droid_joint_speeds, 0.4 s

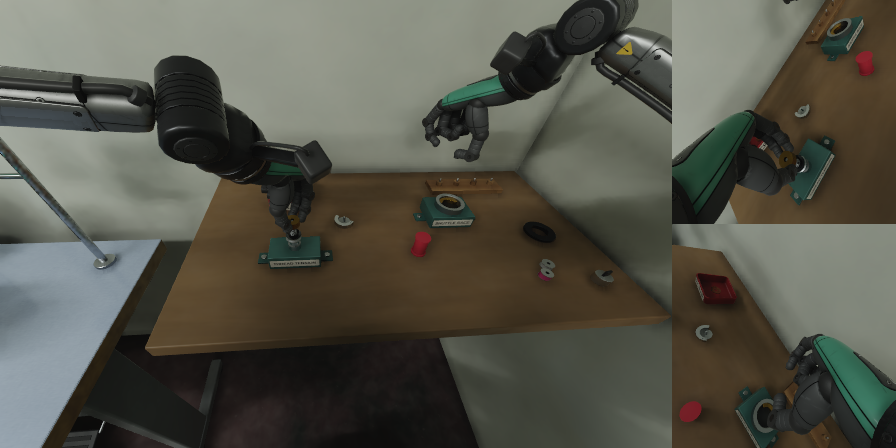R joints 91 66 -57 102 -96 77 -169, 565 -273 1016, 0 1 -100, 92 40 0, 21, tips 17 22 107, 17 72 107, 7 44 74, -10 40 66, -21 39 60. L joints 132 36 -111 117 80 -53 54, 489 3 956, 1 2 -100, -84 54 0, 15, tips 15 -32 124, 23 -62 125, 5 -63 125, -10 -41 59, -21 -40 53. Torso joints 182. Base. Camera 178 -13 1231, 72 -13 -68, -15 -99 3

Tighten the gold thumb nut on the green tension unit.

[0.01, 0.00, 0.00, 0.00, 0.00, 0.01, 0.00, 0.78, 0.000, 0.000, 0.000, 0.000, 0.000, 0.000, 0.000, 0.000, 0.000, 0.000, 0.000, 0.000, 0.000, 0.000, 0.000, -0.69, 0.13, 0.63, -0.49, 1.11, -0.12, -2.68, 0.99, 0.000, 0.000, 0.000, 0.000, 0.000, 0.000, 0.000, 0.000, 0.000, 0.000, -0.002, -0.003, -0.001, -0.002, -0.004, -0.002, 0.000, 0.000, 0.000]
